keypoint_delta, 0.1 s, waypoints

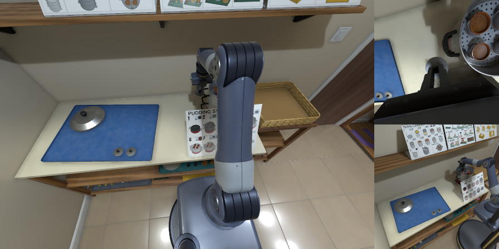R 75 546 637, -3 99 14, 98 1 18, 14. Base. Head -6 54. Camera 1593, 0 81 58, 100 0 0

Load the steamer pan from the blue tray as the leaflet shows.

R562490548515501505488501498 B500500500 E504500
